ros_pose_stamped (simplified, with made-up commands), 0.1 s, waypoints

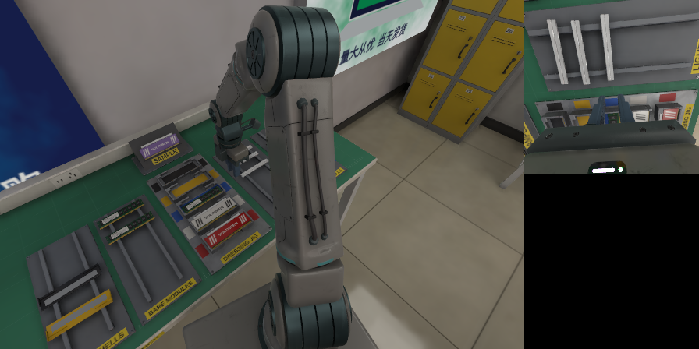R 524 -46 64, 0 0 -100, -97 -24 0, 22. Base. Camera -7 116 674, 59 -29 -76, -44 -90 0
pose: {position: {x: 0.5235, y: -0.0464, z: 0.0645}, orientation: {x: 0.787, y: -0.617, z: 0.000, w: 0.001}}
gripper: {position: 0.0221}
base: {forward: 0.0000, left: 0.0000, turn_left: 0.000}

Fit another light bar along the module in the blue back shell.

pose: {position: {x: 0.5399, y: -0.1137, z: 0.0573}, orientation: {x: 0.786, y: -0.618, z: 0.007, w: 0.004}}
base: {forward: -0.0001, left: 0.0000, turn_left: -0.001}
